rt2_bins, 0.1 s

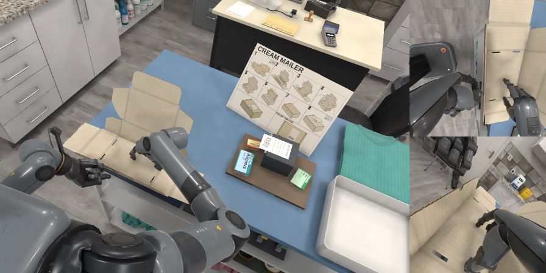R 533 -33 878, 7 0 -100, 12 99 1, 50, tips 15 2 124, 28 93 124, 6 44 74, -13 40 65. L 405 29 967, 52 -83 -22, 12 -18 98, 0, tips 35 -77 94, 30 -110 120, 6 -40 64, -13 -38 59. Base. Camera 15 -315 1767, 62 10 -78, 31 -94 12

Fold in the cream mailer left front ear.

0 128 128 128 128 128 128 126 128 128 128 128 128 128 128 128 128 128 128 128 129 144 127 129 127 127 255 128 128 128 128 128 128 128 128 128 128 128 128 128 128 128
